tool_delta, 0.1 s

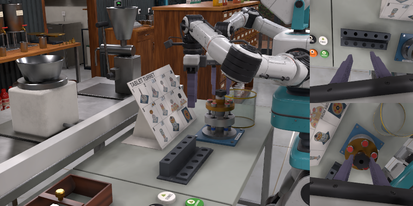R 271 413 1511, 0 100 0, 100 0 -1, 47. L 122 366 1217, 0 100 0, 20 0 98, 54. Base. Camera 614, 0 29 96, 100 2 0

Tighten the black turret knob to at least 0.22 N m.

R501499500500500555490 L500500500 B500500500
